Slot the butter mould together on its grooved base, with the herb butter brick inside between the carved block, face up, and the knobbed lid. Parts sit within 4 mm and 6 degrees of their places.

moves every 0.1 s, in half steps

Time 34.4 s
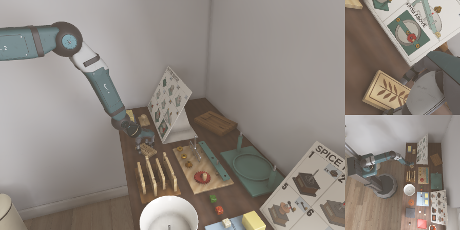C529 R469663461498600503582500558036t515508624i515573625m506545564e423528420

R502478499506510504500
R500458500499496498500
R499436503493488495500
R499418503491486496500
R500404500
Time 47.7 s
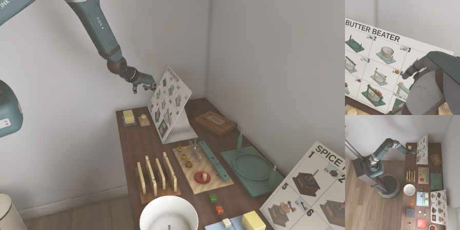C529 R466605498486587548596500528051t515502624i515592625m506544574e421483431

R442580563502484499500
R442580563500486500500
R444578562500486500500
R444578562500486500500
R442578563502486499500
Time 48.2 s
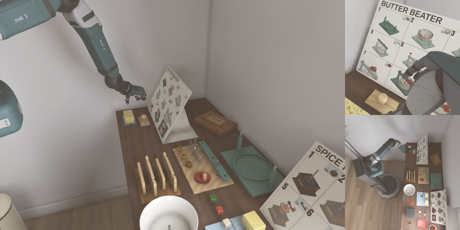C529 R451626514479587545591500541051t515502624i515592625m506544574e418502445

R444576562502486499500
R453566553500488500500
R464552540500492500500
R480528522
R493508508502498499500
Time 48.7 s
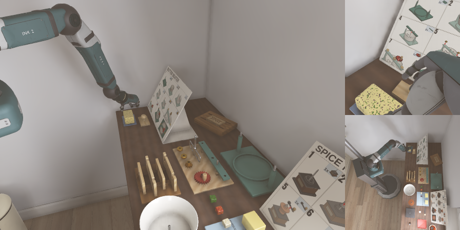C529 R440641526475587543587500550051t515502624i515592625m506544574e412519452

hold
R500498500500500500500
hold
hold
R488524513500498500500i500499500
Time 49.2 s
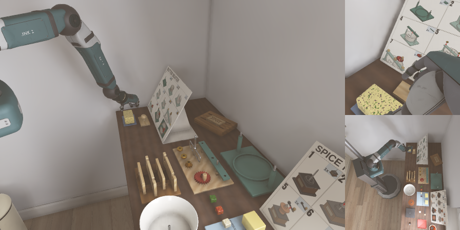C529 R440641527475587543587500550051t515502624i515592625m506544574e412519452

R480546526500496500500
R480554528500494500500
R486548521
R491544509
R496538502
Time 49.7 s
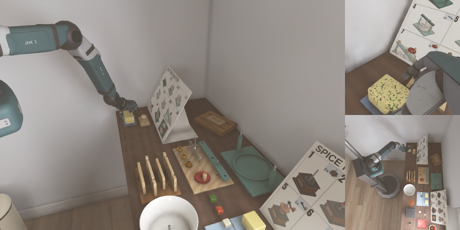C529 R436654532473587542585500553050t515502624i515591625m506544574e410532454

R500524500
hold
R502500499
Rt500505500i500494500
hold
